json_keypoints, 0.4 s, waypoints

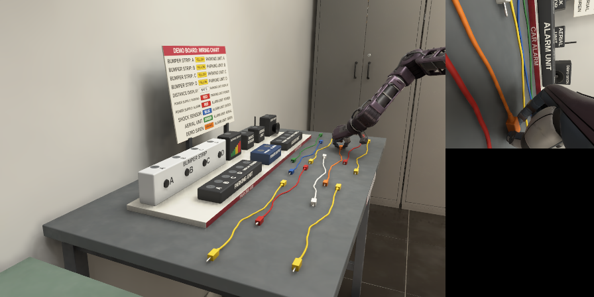R 316 -556 12, -31 -57 -76, 89 -45 -3, 1, tips 13 30 104, 13 51 105, 5 37 58, -8 34 52, -18 33 46. Base. Camera 878 873 396, -6 -96 -26, -100 6 -1
{"arm": {"points": [352.9, -487.3, 103.1, 306.2, -550.9, 12.0, 325.2, -560.5, 11.4], "thumb": [13.1, 30.0, 103.9], "index": [13.2, 50.9, 105.4], "middle": [5.0, 37.0, 57.5], "ring": [-8.2, 33.6, 51.6], "little": [-17.9, 33.3, 46.2]}, "base": [0.0, 0.0, 0.000]}

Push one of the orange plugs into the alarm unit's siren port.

{"arm": {"points": [352.2, -488.3, 112.4, 306.6, -551.2, 20.3, 324.5, -560.2, 19.8], "thumb": [14.0, 40.5, 100.9], "index": [15.1, 39.2, 101.7], "middle": [5.0, 37.1, 54.1], "ring": [-8.2, 33.5, 48.6], "little": [-17.3, 33.8, 44.4]}, "base": [0.0, -0.2, 0.000]}
